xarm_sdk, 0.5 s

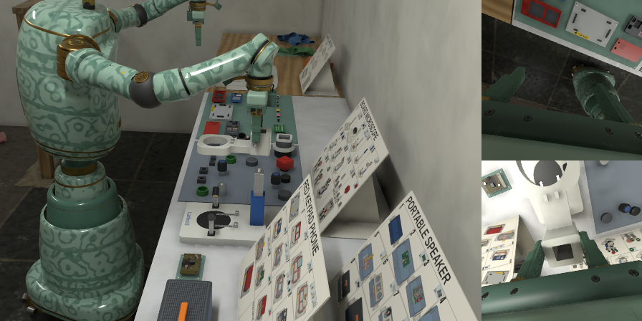R 567 -491 284, 1 0 -100, 22 98 0, 54. L 437 457 294, 0 0 -100, 0 -100 0, 110. Base. Camera 388 -1740 826, 10 89 -44, 99 -10 3
right.set_servo_cartesian([566.5, -490.8, 283.6, -179.9, 0.4, 167.3])
right.set_gripper_position(415)
left.set_servo_cartesian([437.5, 457.0, 294.4, -180.0, 0.1, 0.0])
left.set_gripper_position(850)
base.move(0.0, 0.0, 0.0)

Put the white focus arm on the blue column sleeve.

right.set_servo_cartesian([564.8, -502.5, 237.6, -179.9, 0.4, 171.6])
right.set_gripper_position(335)
left.set_servo_cartesian([437.4, 457.1, 294.2, -180.0, 0.0, 0.0])
base.move(0.1, 0.1, 0.0)
